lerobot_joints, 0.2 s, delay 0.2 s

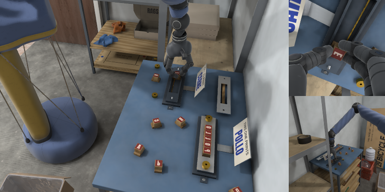R joints -32 117 2 112 -50 6 -36, 588 -640 49, 5 -3 -100, -94 34 -6, 13, tips 0 -19 176, 15 12 175, -15 22 179. Torso joints 681. Base. Camera 34 -1345 761, 33 63 -70, 88 -47 -1
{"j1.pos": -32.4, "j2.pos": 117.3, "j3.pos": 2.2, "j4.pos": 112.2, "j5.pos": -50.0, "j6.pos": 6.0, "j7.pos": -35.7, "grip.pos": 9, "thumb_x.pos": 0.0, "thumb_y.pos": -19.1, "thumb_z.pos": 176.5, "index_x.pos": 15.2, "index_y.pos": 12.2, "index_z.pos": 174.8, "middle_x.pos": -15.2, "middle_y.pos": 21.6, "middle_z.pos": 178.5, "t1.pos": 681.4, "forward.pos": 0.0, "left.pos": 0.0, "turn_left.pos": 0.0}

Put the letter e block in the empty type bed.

{"j1.pos": -32.7, "j2.pos": 117.4, "j3.pos": 2.4, "j4.pos": 112.1, "j5.pos": -49.9, "j6.pos": 6.0, "j7.pos": -35.7, "grip.pos": 8, "thumb_x.pos": 0.0, "thumb_y.pos": -20.1, "thumb_z.pos": 176.4, "index_x.pos": 15.2, "index_y.pos": 13.2, "index_z.pos": 174.9, "middle_x.pos": -15.2, "middle_y.pos": 22.7, "middle_z.pos": 178.5, "t1.pos": 681.4, "forward.pos": 0.0, "left.pos": 0.0, "turn_left.pos": 0.0}
